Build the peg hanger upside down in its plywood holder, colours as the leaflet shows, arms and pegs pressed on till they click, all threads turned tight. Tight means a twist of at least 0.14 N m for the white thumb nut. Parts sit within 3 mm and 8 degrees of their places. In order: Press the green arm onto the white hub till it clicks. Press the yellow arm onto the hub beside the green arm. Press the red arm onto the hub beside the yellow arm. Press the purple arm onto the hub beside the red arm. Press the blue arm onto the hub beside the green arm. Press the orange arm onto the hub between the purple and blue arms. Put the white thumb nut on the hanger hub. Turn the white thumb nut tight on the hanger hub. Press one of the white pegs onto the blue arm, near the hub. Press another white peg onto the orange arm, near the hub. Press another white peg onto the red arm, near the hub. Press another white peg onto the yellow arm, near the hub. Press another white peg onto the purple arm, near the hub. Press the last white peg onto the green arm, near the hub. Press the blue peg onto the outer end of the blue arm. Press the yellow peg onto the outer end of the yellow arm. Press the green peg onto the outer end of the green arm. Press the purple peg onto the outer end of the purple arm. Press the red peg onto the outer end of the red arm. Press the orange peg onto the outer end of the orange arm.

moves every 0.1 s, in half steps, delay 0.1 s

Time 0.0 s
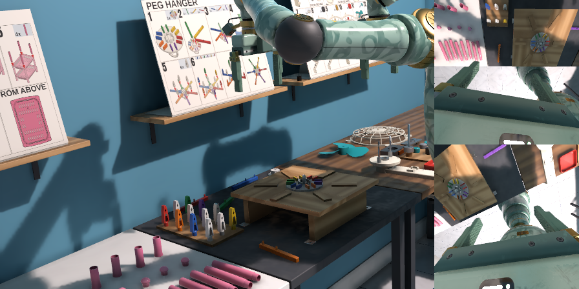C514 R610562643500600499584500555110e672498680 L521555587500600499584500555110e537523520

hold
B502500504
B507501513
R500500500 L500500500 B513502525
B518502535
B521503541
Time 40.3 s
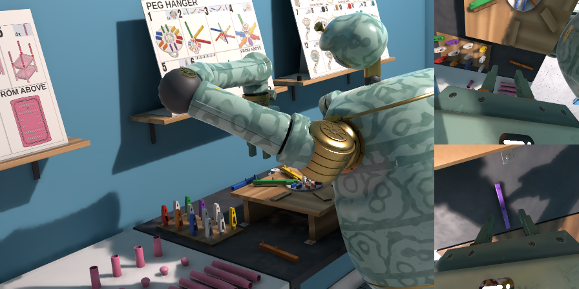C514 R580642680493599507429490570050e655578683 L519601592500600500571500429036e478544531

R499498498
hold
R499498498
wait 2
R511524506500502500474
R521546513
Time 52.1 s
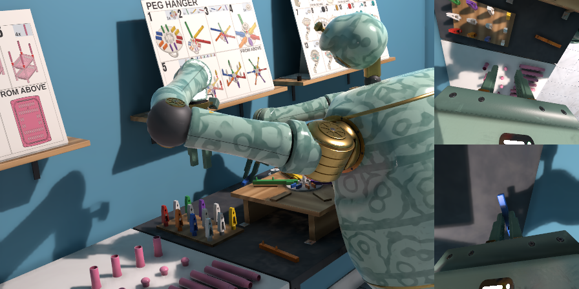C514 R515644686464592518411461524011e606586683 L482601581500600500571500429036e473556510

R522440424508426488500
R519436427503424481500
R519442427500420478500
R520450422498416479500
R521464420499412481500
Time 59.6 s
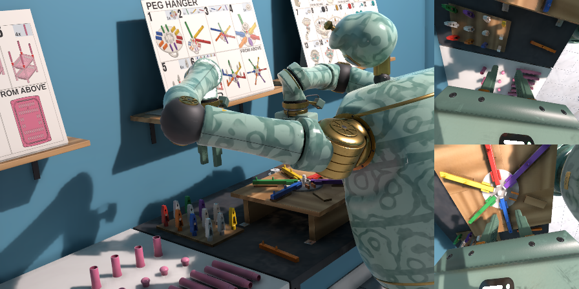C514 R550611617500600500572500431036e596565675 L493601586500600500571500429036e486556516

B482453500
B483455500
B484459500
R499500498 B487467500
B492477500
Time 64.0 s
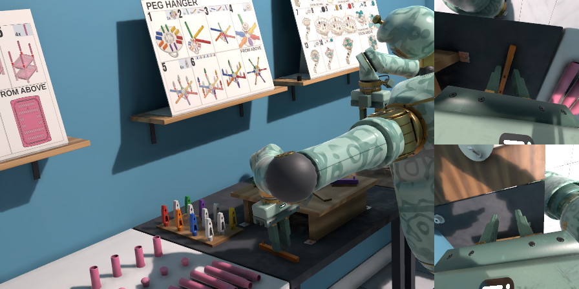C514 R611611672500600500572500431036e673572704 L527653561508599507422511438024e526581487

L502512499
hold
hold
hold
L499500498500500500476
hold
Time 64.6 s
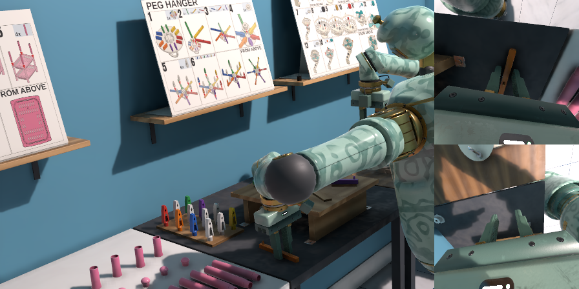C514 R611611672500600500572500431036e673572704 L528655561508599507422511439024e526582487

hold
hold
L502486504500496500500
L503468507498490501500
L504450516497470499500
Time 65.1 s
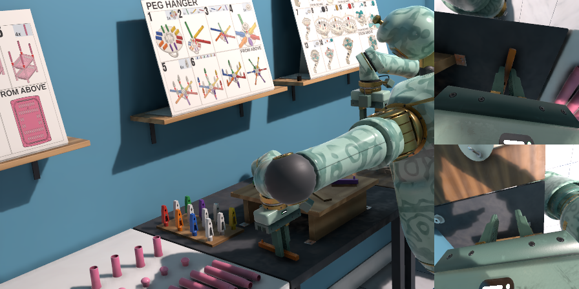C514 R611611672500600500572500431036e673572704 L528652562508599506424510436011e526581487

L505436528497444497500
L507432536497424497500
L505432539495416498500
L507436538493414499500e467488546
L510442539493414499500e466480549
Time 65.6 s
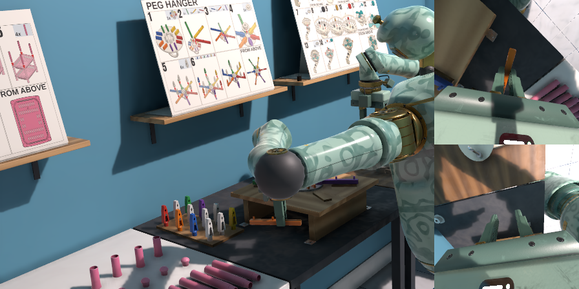C514 R611611672500600500572500431036e673572704 L529634571505600507483507402011e520580495

L513452542493414499500
L517462547493414499500
L523472551494414500500
L527480554494414502500
L529484553496414502500
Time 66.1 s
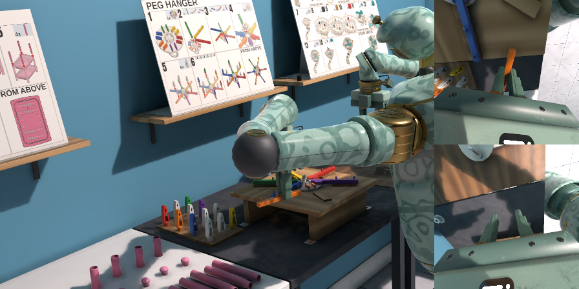C514 R611611672500600500572500431036e673572704 L534625584501600502560501420011e511573514

L529486555497414499500
L529488555497414499500
L531488554498412501500
L532486556500412500500
L534486560502414499500
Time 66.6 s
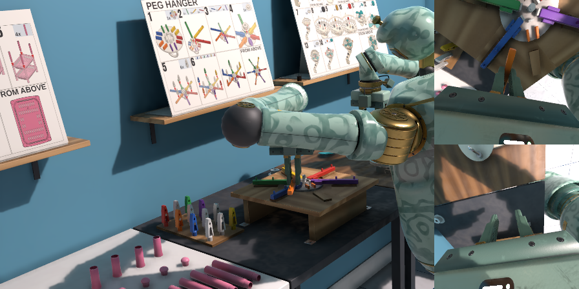C514 R611611672500600500572500431036e673572704 L542621600500600499599500490011e508562535

L533486558502430499500
L529488553502454499500
L523492538503476501500
L511496517
L503498501502498499500
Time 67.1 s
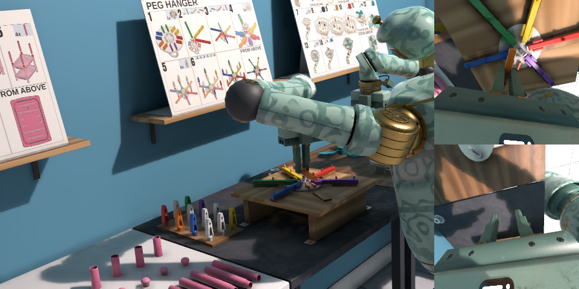C514 R611611672500600500572500431036e673572704 L548619612499600500596501528011e511555550

hold
hold
L526522480498502501500
L549542462499504503500
L538540471
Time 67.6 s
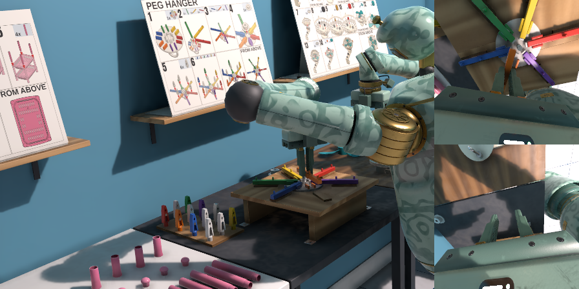C514 R611611672500600500572500431036e673572704 L554624607499600500596501527011e511556550

L513528490
L501522497
L500518500
L499514503
L499512507
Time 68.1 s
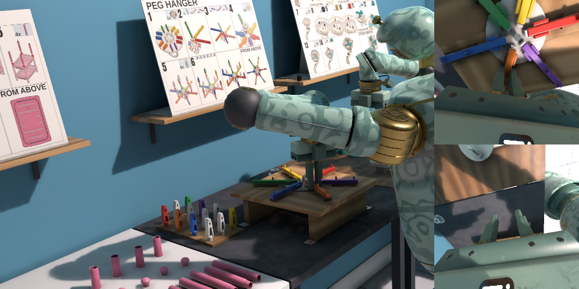C514 R611611672500600500572500431036e673572704 L555630606499600500596501527011e510560552

L498516505
L499522503
L499526503
L497526503
L498518501
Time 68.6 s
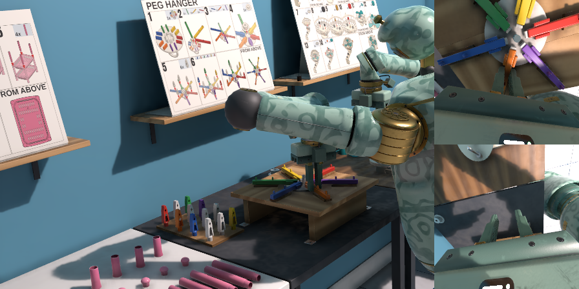C514 R611611671500600500572500431036e673572704 L555631607499600500596501527011e510561552

L498506501
L499498498
L499490498
L499488498
hold
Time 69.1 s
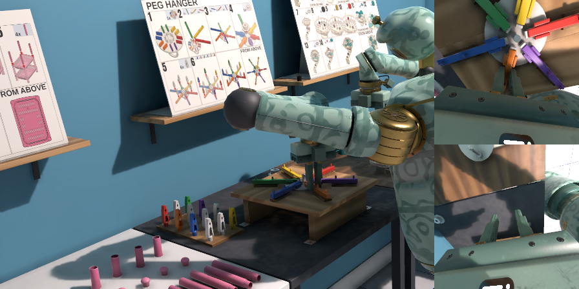C514 R611611672500600500572500431036e673572704 L555630607500600500596500527011e510560552

hold
hold
L500506500
L500512500
L500508500
hold
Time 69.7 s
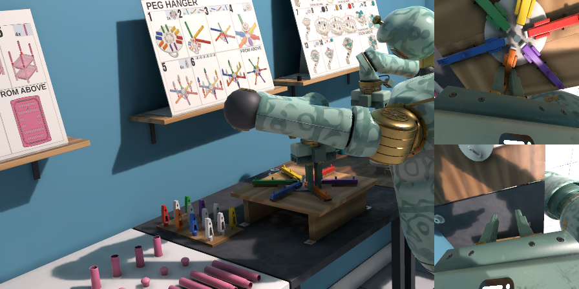C514 R611611672500600500572500431036e673572704 L555631607499600500596501527011e510560552

hold
R499500498500500500520 L500502500500500500525
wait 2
R502498499
R492504508500506500500 L501488497
R472516522502518499500 L499472498
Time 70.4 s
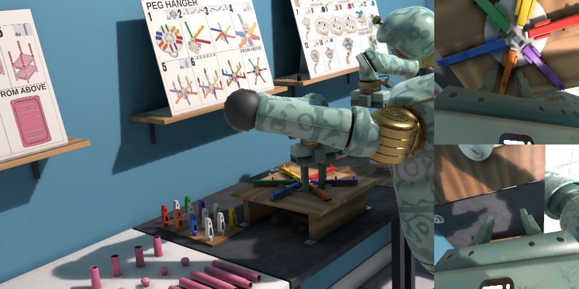C514 R611611672500600500572500431056e672573704 L555631607499600500596501527036e510560552

R459524530502540499500 L488456488
R454526535503566497500 L468446470501500497500
R456524534504584494500 L449450450
R459522530502592495500 L433468439
R462522529503594497500 L427480433
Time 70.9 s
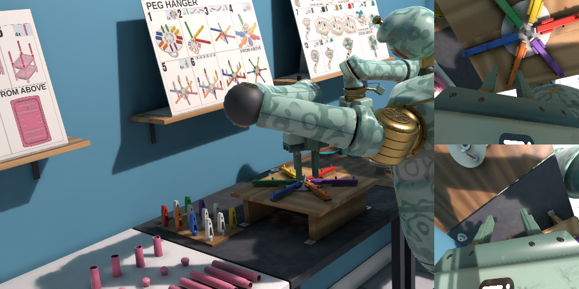C514 R600617680505600501525500403056e663572704 L547619599501600501596499527036e510557533

R464520528500592496500 L424486432
R462520524498592496500 L423488430
R462520524498592496500 L423486430
R462520524497592497500 L423484430
R462520524495592498500 L423486430
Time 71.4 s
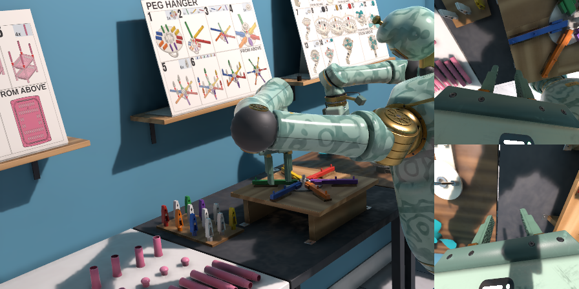C514 R589624688509599494441500419056e655570703 L526615581501600501596499527036e515566506

R461520525493590499500 L424486432
R461520525493592499500 L424484432
R459522526492592501500e483500496 L431486438
R459520526493590503500e488500496 L444490450
R457520527493590503500e490504498 L466494466
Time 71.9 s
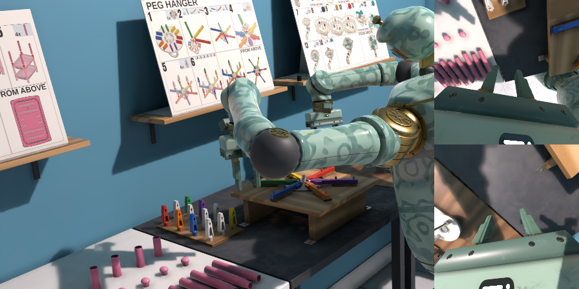C514 R578630695500598483400499494056e649570702 L506611563501600501596499527036e522572493

R457522527492592506500e496506500 L486498486
R456520529492592508500
R457518531493592509500 L500498500
R457518531493592509500
R457518531494592511500e495496498
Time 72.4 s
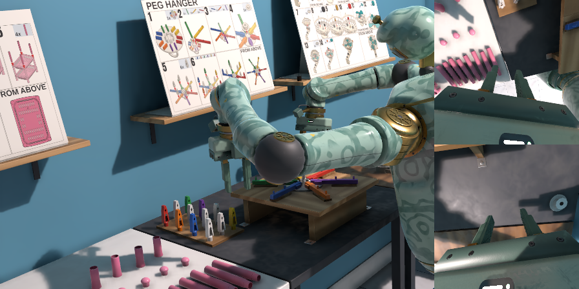C514 R566636703480597484432497573056e647572701 L503611560500600500596500527036e522573492

R457520531496590510500e487490495
R457518533496590512500e480490493
R458518535498590512500
R461518536498590512500
R457518537500590511500
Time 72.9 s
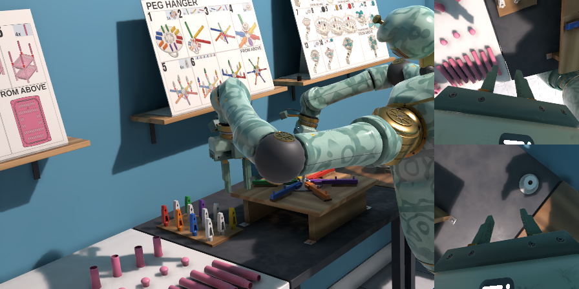C514 R555641712467594503503498600056e642570700 L503611560500600500596500527036e522573492

R453518543501590508500
R451518544500574504500e420508460
R452514542498546501500
R465508530500522500500
R485502511500508500500
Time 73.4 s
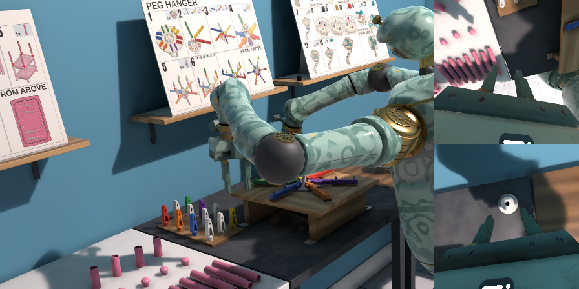C514 R542646725473593525568500573056e622574689 L503611560500600500596500527036e522573492

hold
R500498500
hold
hold
R500512504500498500490
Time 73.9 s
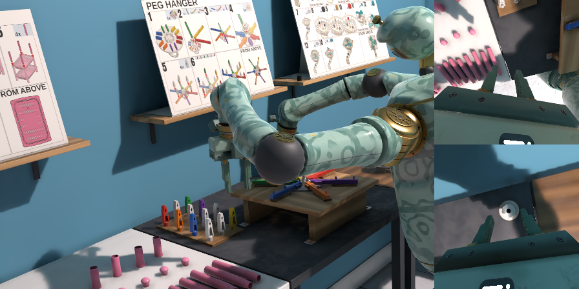C514 R541646725473593526570500572056e621575689 L503611560500600500596500527036e522573492

R498522510
R498528510
R498522510
R500516504
R500508500
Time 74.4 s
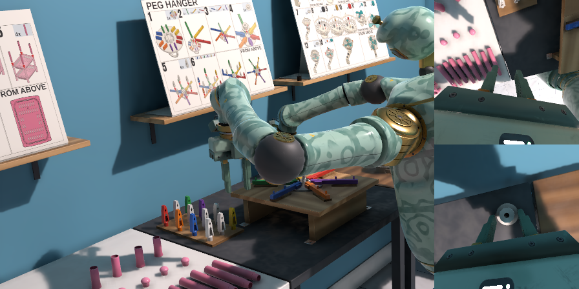C514 R540652728473593526569500572046e619580687 L503611560500600500596500527036e522573492

hold
R500500500
hold
hold
R502498499500500500460
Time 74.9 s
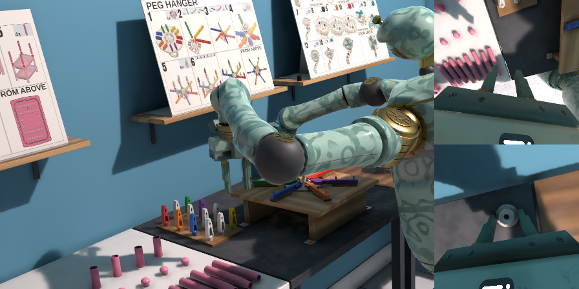C514 R540653728473593526569500572046e619581687 L503611560500600500596500527036e522573492

R502498499500500500460
R502498499500500500462
hold
R500496500
R501482493503500501500
R503468481503500503500
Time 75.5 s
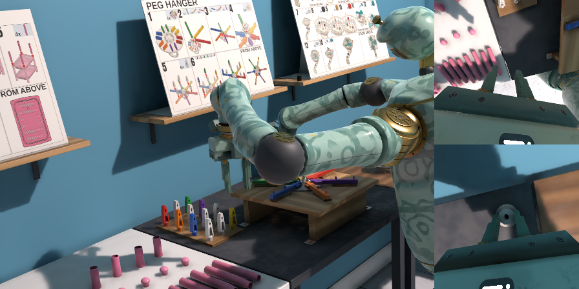C514 R540652728473593526569500572031e619579688 L503611560500600500596500527036e522573492

R510458452504500505500
R514452425506500508500e541430520
R514448405505492507500e535430511
R511448398503480503500e530440505
R508450401502456499500
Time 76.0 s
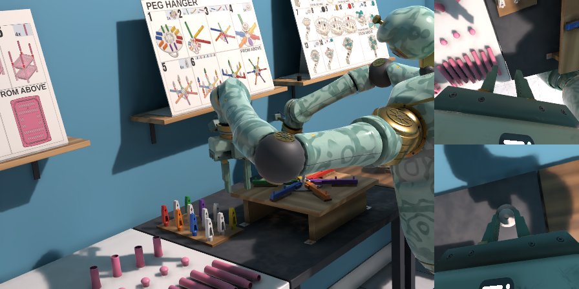C514 R543640710466590529566500575031e628562691 L503611560500600500596500527036e522573492

R506452404500432496500
R506452406501420493500
R506452406501416493500
R508456406500414496500
R509460403501414497500
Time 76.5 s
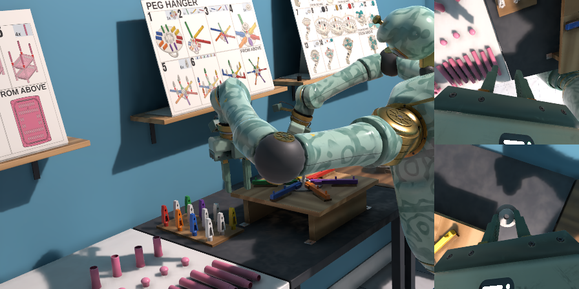C514 R544627684459591505506497600031e636560695 L503611560500600500596500527036e522573492

R510462400501414497500e496506500
R510468400500414496500
R511476398500412496500
R511482398500412496500
R513486397501412497500
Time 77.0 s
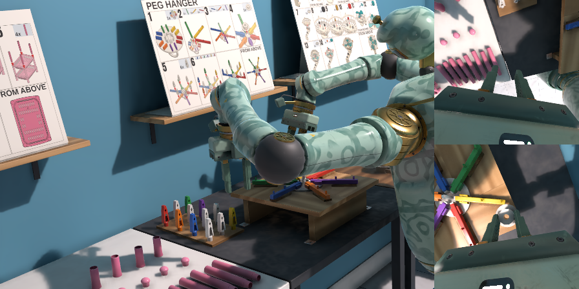C514 R547619657470592476431497573031e630563693 L503611560500600500596500527036e522573492

R513490397501414497500
R513494397500418496500e437510457
R511494398500426496500
R509494412499450498500
R506496430499474498500
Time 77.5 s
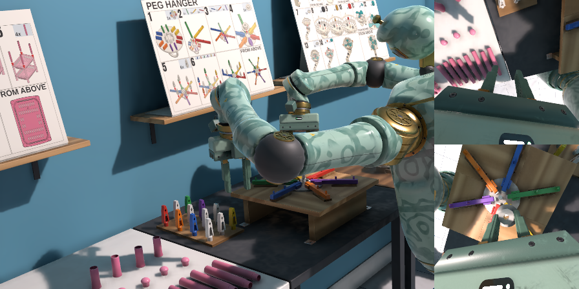C514 R550617629497593463400499506031e615566682 L503611560500600500596500527036e522573492

R503498462
R502498488
R502498499498500501500
hold
hold
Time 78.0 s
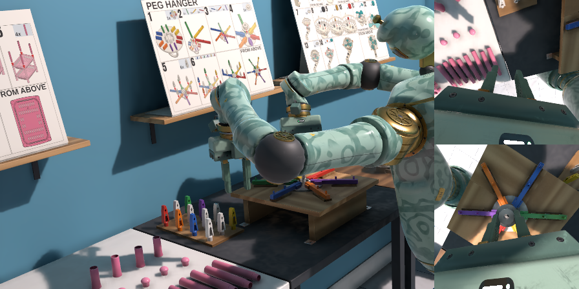C514 R551616623500593462400500499031e612566680 L503611560500600500596500527036e522573492

R498510501
R496520502
R498520501499500498500
R499514503
R501510502
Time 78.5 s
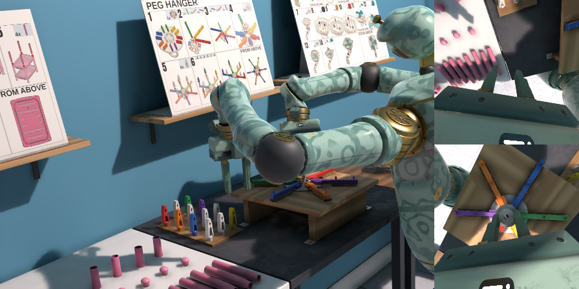C514 R550620623501592462400501499031e612569680 L503611560500600500596500527036e522573492

R500510500
R500510500
R500510500
R502508499
R502508499
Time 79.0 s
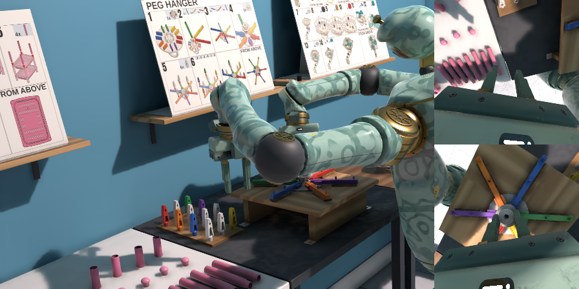C514 R550623623501593462400501499031e612571680 L503611560500600500596500527036e522573492

R499504498
hold
hold
R499502498500522500500
R500502500501548502500
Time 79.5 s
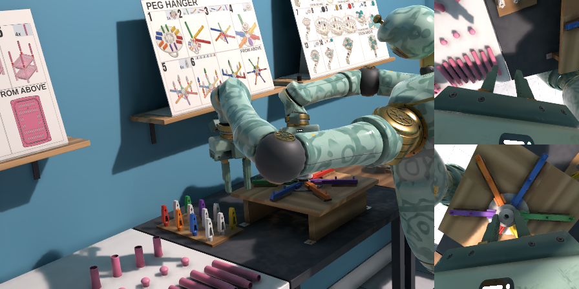C514 R550623623501593462400501501031e612570680 L503611560500600500596500527036e522573492

R500502500501572502500e528464521
R500502500500588500500
R500502500499580498500
R500502500499558498500
R502502499500532500500
